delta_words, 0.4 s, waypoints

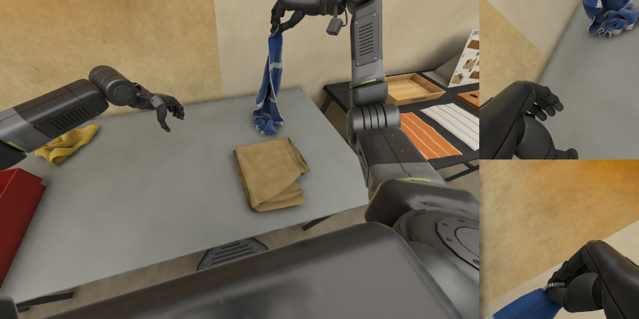R 115 184 625, -38 77 52, -83 -53 17, 0, tips 15 39 125, 22 52 126, 4 50 127, -12 47 122, -28 49 109. L -239 413 444, 0 100 0, -42 0 -91, 58, tips 15 -10 124, 21 -83 125, 4 -83 125, -13 -83 122, -27 -86 109. Base. Head -14 54. Camera 596, 0 83 56, 100 -1 0

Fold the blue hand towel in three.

R left 31 up 76 near 5 tipaway 3 cw 2 tipleft 10t507543475i496474487m502485491r500501500l500501500 L right 0 close 1i500499500m500499500r500500500l500500500 B500500500
